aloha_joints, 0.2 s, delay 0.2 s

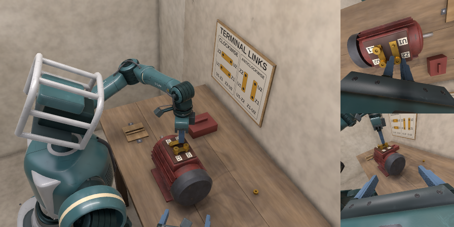R joints -38 49 69 138 -55 69 -39, 297 -290 229, 57 75 -34, 81 -58 7, 110. L joints 106 18 -83 91 -74 101 -132, 429 26 215, 0 0 -100, 47 88 0, 18. Torso joints 258. Base. Camera 37 -758 1074, 31 70 -65, 92 -40 0
[1.850, 0.314, -1.446, 1.595, -1.298, 1.767, -2.301, 0.16, -0.666, 0.862, 1.199, 2.413, -0.961, 1.204, -0.678, 1.00, 0.258, 0.000, 0.000, 0.000]

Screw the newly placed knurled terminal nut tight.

[1.842, 0.315, -1.436, 1.599, -1.306, 1.773, -2.377, 0.00, -0.667, 0.861, 1.199, 2.414, -0.961, 1.203, -0.678, 1.00, 0.258, 0.000, 0.000, 0.000]
